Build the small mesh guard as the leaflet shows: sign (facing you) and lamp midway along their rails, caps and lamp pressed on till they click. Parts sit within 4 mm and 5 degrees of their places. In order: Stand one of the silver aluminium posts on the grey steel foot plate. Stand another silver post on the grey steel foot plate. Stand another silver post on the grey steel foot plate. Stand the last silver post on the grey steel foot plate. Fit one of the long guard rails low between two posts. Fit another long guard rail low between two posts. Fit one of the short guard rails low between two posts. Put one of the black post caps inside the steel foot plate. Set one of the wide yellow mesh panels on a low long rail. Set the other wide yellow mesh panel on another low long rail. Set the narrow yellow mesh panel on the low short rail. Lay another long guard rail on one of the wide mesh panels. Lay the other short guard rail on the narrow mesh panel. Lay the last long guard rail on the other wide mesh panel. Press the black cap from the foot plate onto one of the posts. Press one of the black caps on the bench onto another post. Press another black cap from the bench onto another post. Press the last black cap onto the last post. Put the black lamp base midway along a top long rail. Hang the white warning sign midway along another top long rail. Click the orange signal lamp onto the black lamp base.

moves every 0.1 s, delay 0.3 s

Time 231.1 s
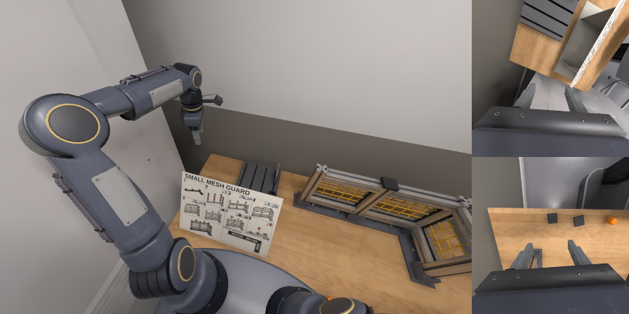C548 R652649234500600500402500521070e593539232 L466612375500600500501500400060e433544305

R499552498e537528504
R500550499e535530503
R499548500e533533502
R499541500e526529500
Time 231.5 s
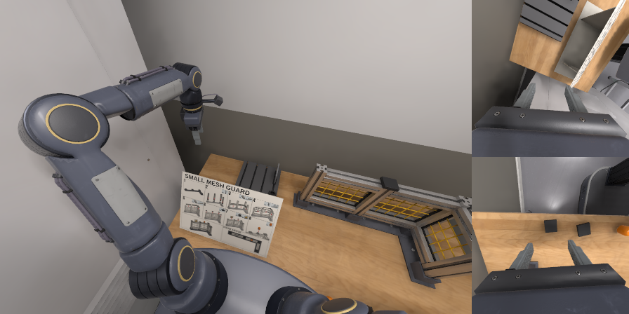C548 R650672231500600500402500520070e607548236 L466612375500600500501500400060e433544305

R499530500e518523499
R499515499e509512499
Re503503499
hold
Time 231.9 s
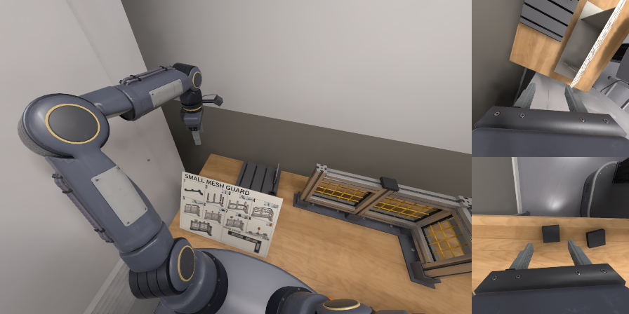C548 R650693231500600500402500520070e621562237 L466612375500600500501500400060e433544304

hold
hold
hold
R498513499
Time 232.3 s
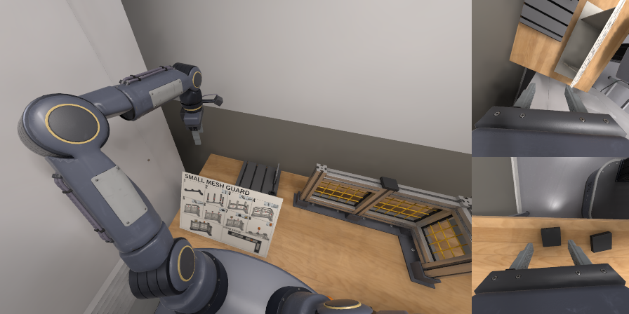C548 R650697231500600500402500520070e624565236 L466612375500600500501500400060e433544304

R497526499
R498529499
R499523499
R499511500
R499503500
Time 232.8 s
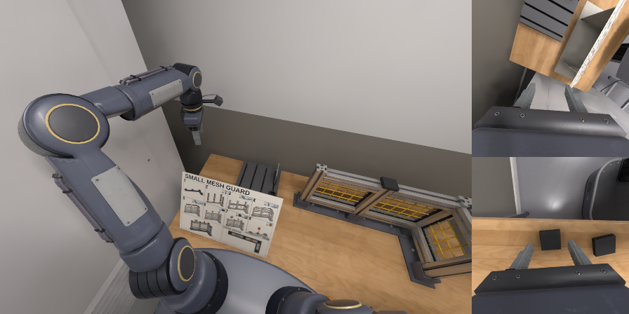C548 R649703231500600500402500520070e627569236 L466612375500600500501500400060e433544305

hold
R499499499500500500460
R499499499500500500460
R499499500500500500460
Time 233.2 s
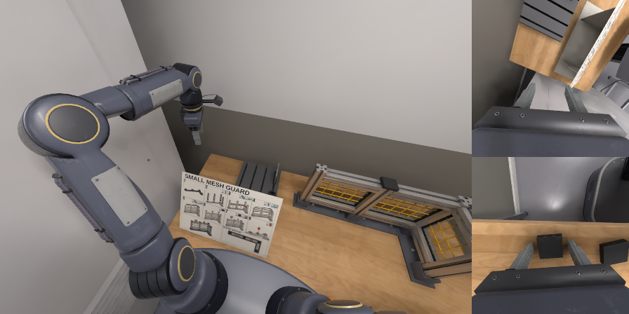C548 R649709231500600500402500520070e630575235 L466612375500600500501500400060e433544304

hold
R499499499500500500460
R499499499500500500460
R500500499500500500490
R500500500500500500490
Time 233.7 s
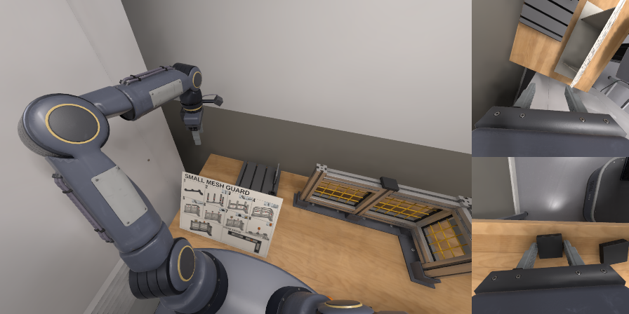C548 R649709231500600500402500520048e630575236 L466612375500600500501500400060e433544305

R500499500500500500490
hold
hold
R499500499
hold
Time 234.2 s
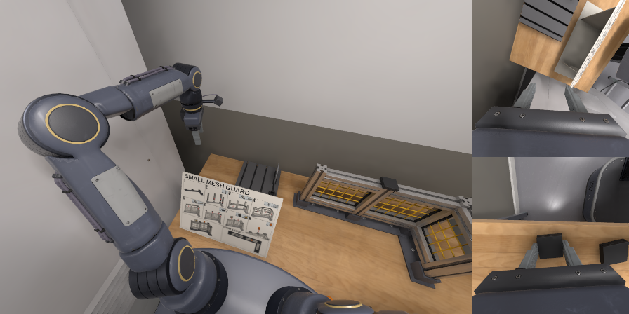C548 R649709231500600500402500520047e630575236 L466612375500600500501500400060e433544305

hold
R498483501
R496467505500498500500
R491462517500494500500
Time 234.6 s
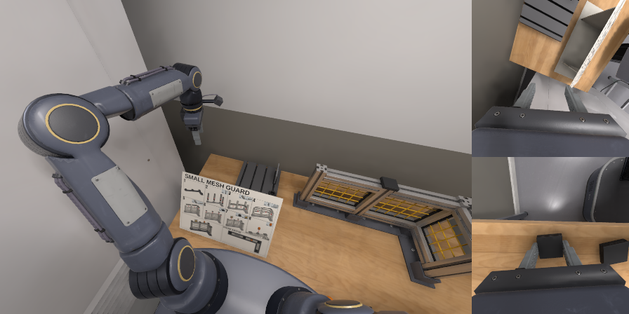C548 R649709231500600500402500520047e630575236 L466612375500600500501500400060e433544305

R484466529500490500500
R481469537500487500500
R480472539500487500500
R480473539500487500500
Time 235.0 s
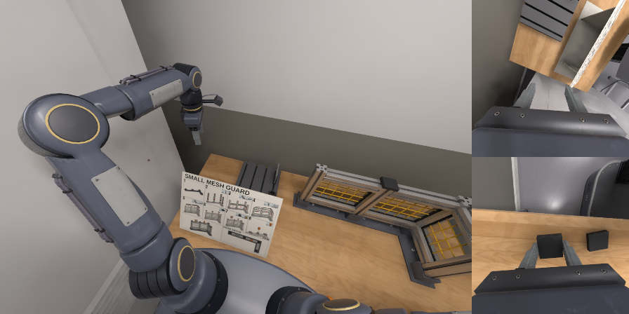C548 R647696237500600500401500514047e624565239 L466612375500600500501500400060e433544305

R480473539500486500500e474479513
R479473539500486501500
R479473540500486501500
R479473540500486500500
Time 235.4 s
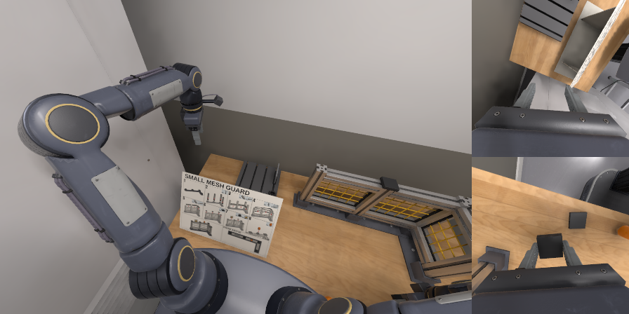C548 R638684254501600500400501493047e612553248 L466612375500600500501500400060e433544304

R480474539500487500500
R480473540500487500500
R480473540500486500500
R480473541501486500500
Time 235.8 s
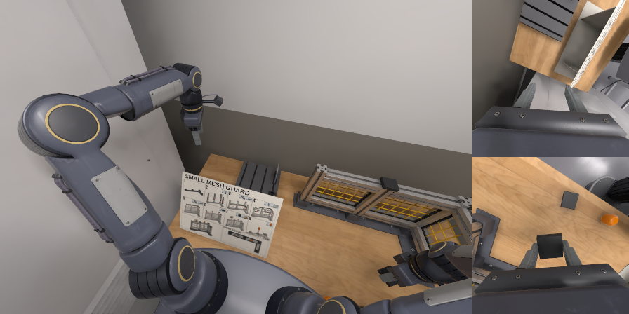C548 R630672272500600500404500472047e601545252 L466612375500600500501500400060e433544304

R480473540501486501500
R480473539500487501500
R479473540500486500500
R479473540500486500500
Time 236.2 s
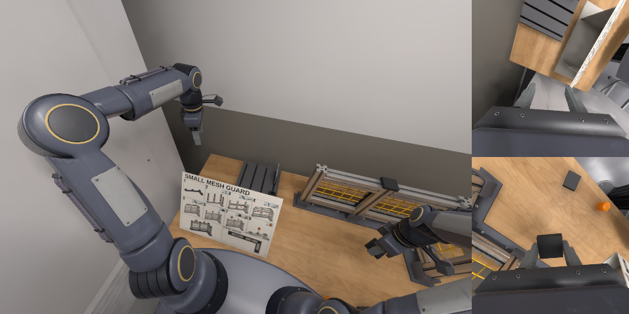C548 R621661289500600500412500453047e592540251 L466612375500600500501500400060e433544304

R480473540500486500500
R480473540500486500500
R480474539500487500500
R480474539501487501500
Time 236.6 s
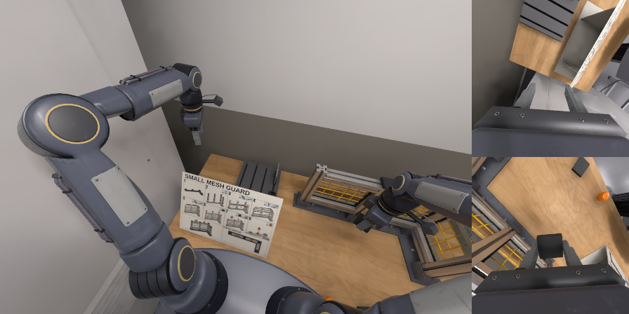C548 R612649308500600500423500436047e588539253 L466612375500600500501500400060e433544304

R480473540501486501500
R480474538500486500500
R480473539500486500500
R480473539500487500500
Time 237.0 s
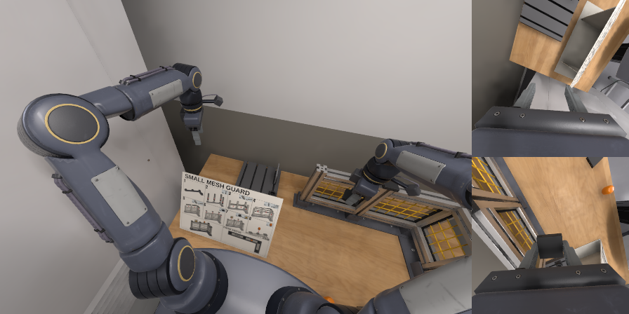C548 R604637325500600500439500421047e586539259 L466612375500600500501500400060e433544304

R480477539500487500500
R481492537501487500500
R484508532501489500500
R490520519501493500500e501514521
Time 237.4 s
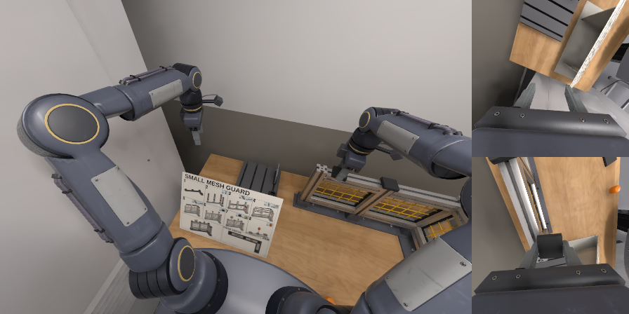C548 R595625343500600499456499410047e583542268 L466612375500600500501500400060e433544304

R497524507
R501515499
hold
hold
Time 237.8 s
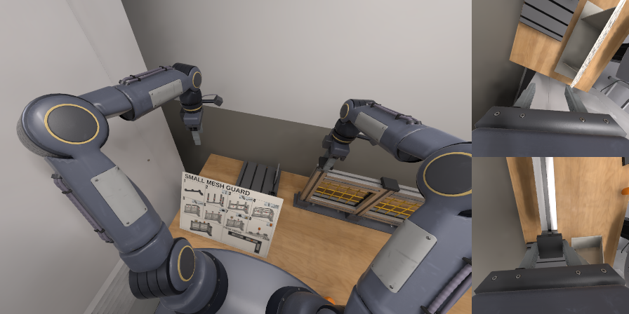C548 R589630355500600500469500405047e581547279 L466612375500600500501500400060e433543304

R500499499
hold
hold
hold
R500504499
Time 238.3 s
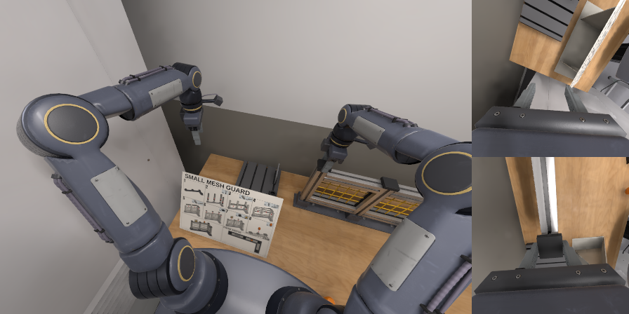C548 R589632355500600500469500405047e582548280 L466612375500600500501500400060e433544304

R499509499
R500511498
R500510498
R500507498
hold
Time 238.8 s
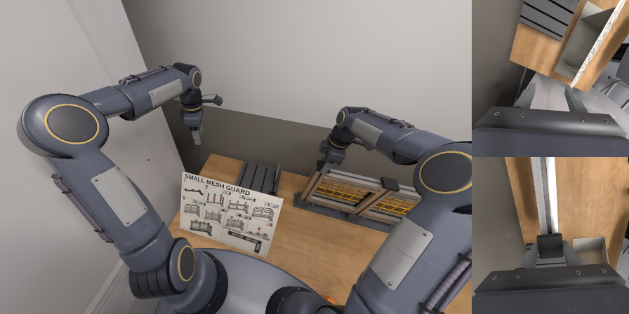C548 R589635355500600500469500405047e582548281 L466612375500600500501500400060e433544304

hold
R500505499
R500508499
R500512499
R501514498
R501514499
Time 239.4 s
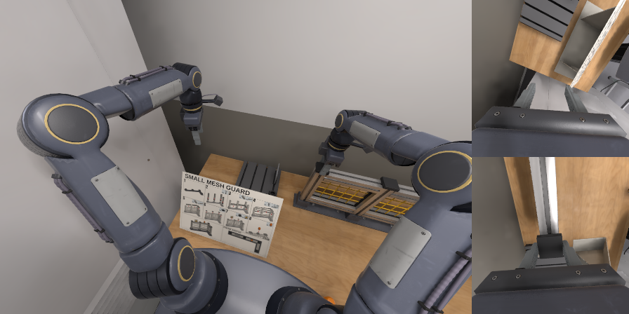C548 R589637355500600500469500405047e582549282 L466612375500600500501500400060e434544304

hold
hold
R501510498
R501505498
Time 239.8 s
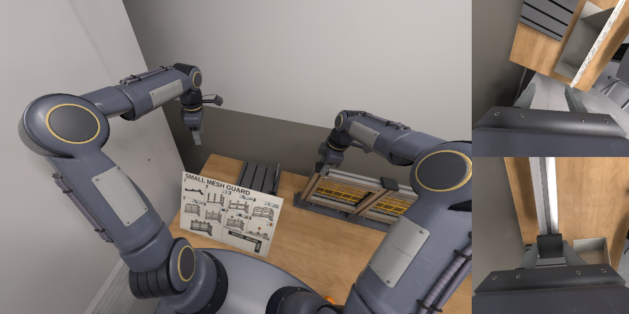C548 R589637355500600500469500405047e583549283 L466612375500600500501500400060e434544305

R501500499
R500496499
R500495498
hold
hold
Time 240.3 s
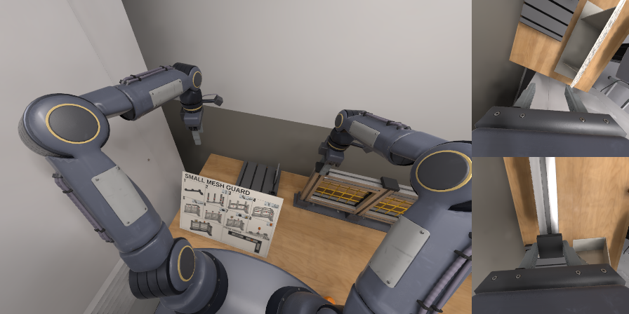C548 R589637355500600500469500405047e582549282 L466612375500600500501500400060e434544304

hold
hold
R500500499
R500503499500500500523
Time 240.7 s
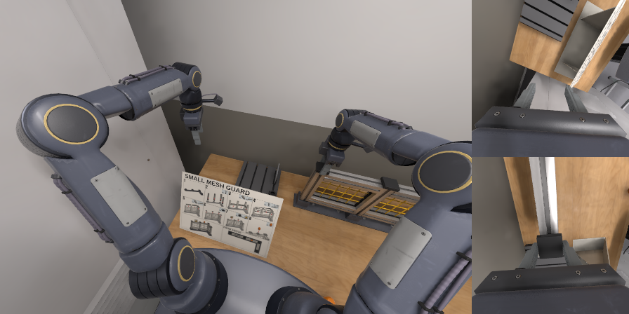C548 R589636354500600500469500405047e582548281 L466612375500600500501500400060e433544304

hold
hold
hold
hold
hold
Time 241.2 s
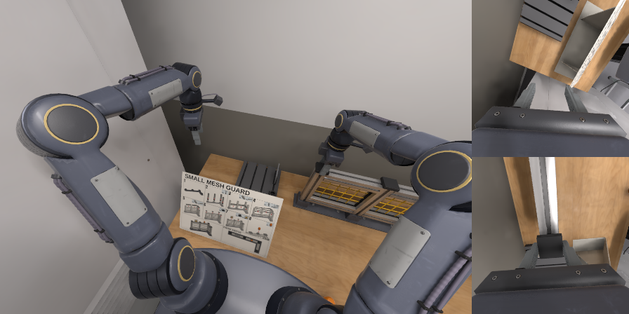C548 R589637355500600500469500405047e582549282 L466612375500600500501500400060e433544304

hold
hold
R500487499
R500474499
R500471499
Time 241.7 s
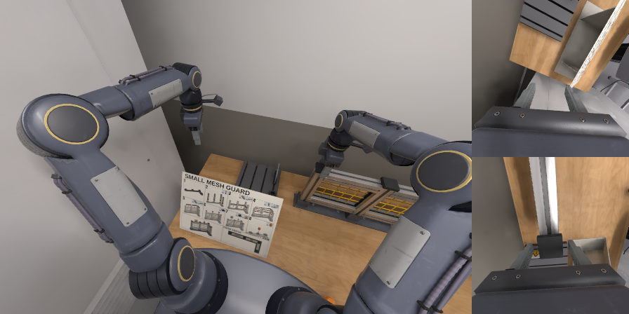C548 R589637355500600500469500405070e582549282 L466612375500600500501500400060e433544304

R500476499
R500487499
hold
hold
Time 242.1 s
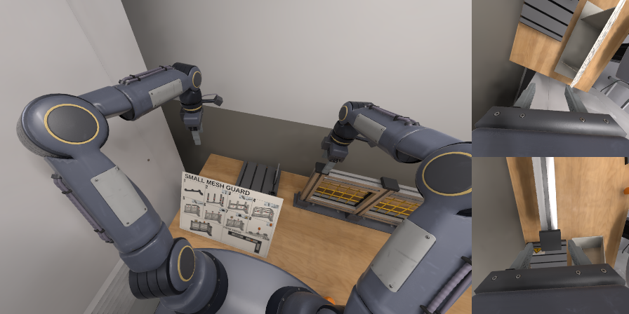C548 R589629355500600500469500405070e581547280 L466612375500600500501500400060e433544304

hold
R500499498
B497501500
B487502500
B473504500
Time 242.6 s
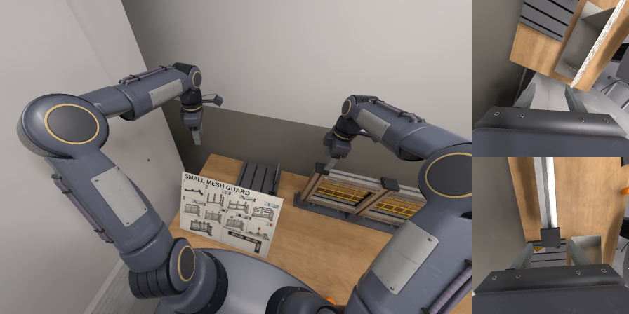C548 R589625355500600500469500405070e581546279 L466612375500600500501500400060e433544304

B460507500
B450509499
B444510499
B442510499
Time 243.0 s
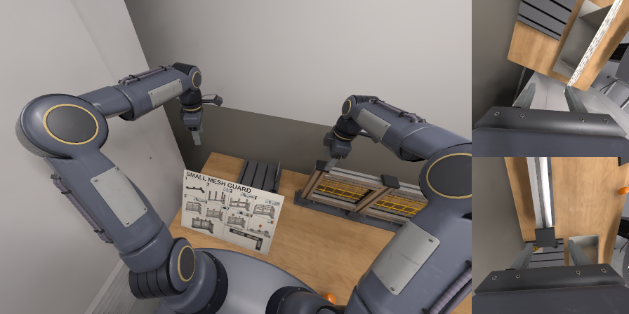C549 R589626354500600500469500405070e580546277 L466612374500600500501500400060e433543302

B443509499
B450508500
B458507500
B470505500
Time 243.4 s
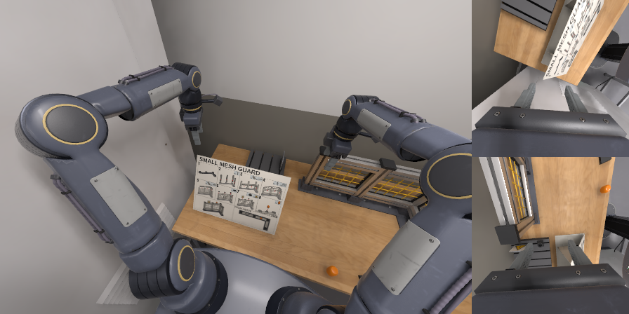C548 R589625354500600500469500405070e581546278 L466612374500600500501500400060e433543303

B483503500
hold
hold
hold
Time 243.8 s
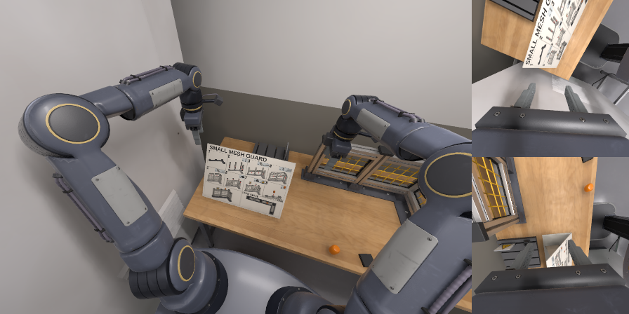C548 R589625355500600500469500405070e582547280 L467612375500600500501500400060e434544305

hold
hold
R509510487500499500500
R519522476500497500500
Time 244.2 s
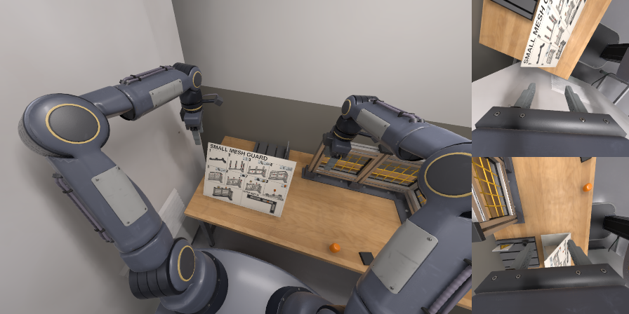C548 R589626355500600500469500405070e581547279 L466612375500600500501500400060e433544304

R526529468500496500500 L501500499
R528531465500496500500
R528532464500496500500
R528532464500496500500
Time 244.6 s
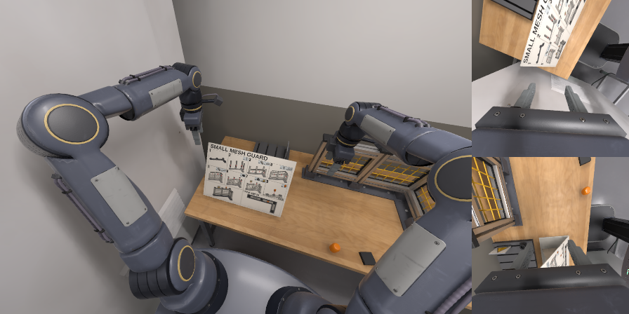C548 R593630350500600500471500404070e583546276 L466612375500600500501500400060e433544304

R527531465500496500500 L500499499
R528532465500495500500
R528532465500495500500
R528532464500496500500
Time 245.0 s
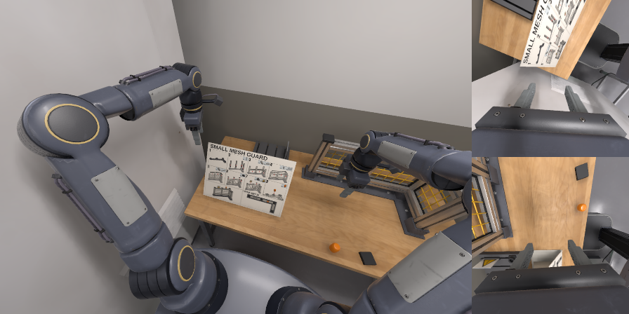C548 R605644335500600500477500403070e589545270 L466612375500600500501500400060e433544304

R528532464501496500500
R528531465501496500500
R527531465500496500500
R527532465500496500500
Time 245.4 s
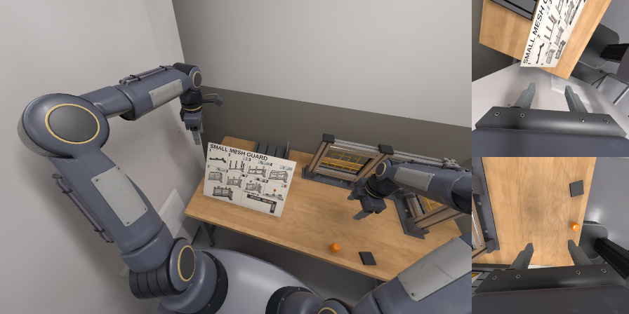C548 R617659319500600500484500401070e596547266 L466612375500600500501500400060e433544304

R528532465500496499500
R528533465500496499500
R525534466500496500500
R523536469500496500500
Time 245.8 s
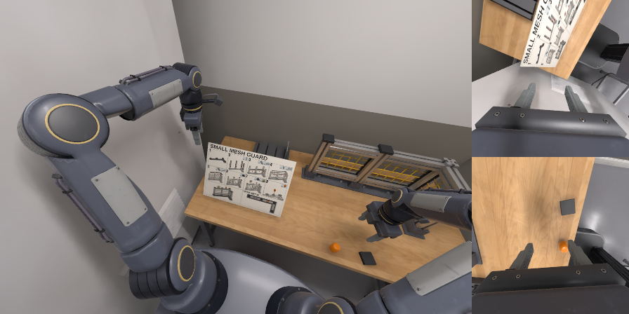C548 R629673304499600500490500400070e604552265 L466612375500600500501500400060e433544304

R515532481
R507528491
R501515497
R500504499
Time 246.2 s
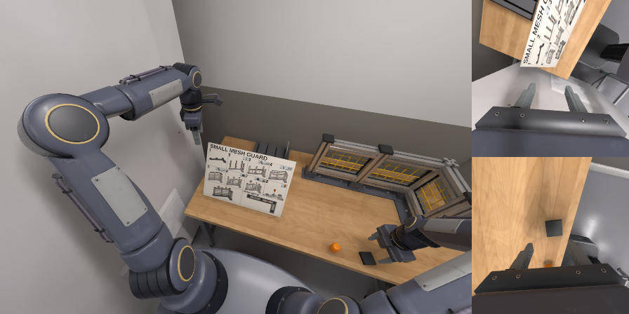C548 R640689290500600500496500400070e615561263 L466612375500600500501500400060e433544304

hold
hold
hold
hold
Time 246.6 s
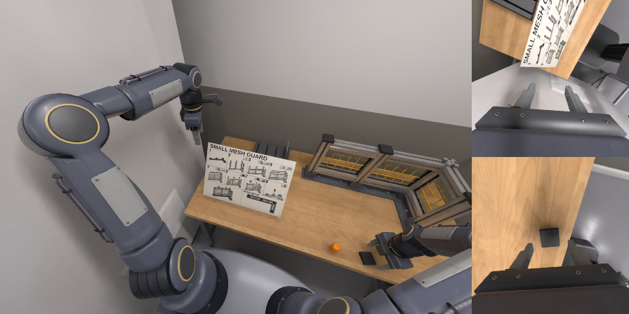C548 R642697288500600500497500400070e619567264 L466612375500600500501500400060e433544304

R499513500500499500500
R499527500
R499530500e512525510
R499523500e509519506
R499512499
hold
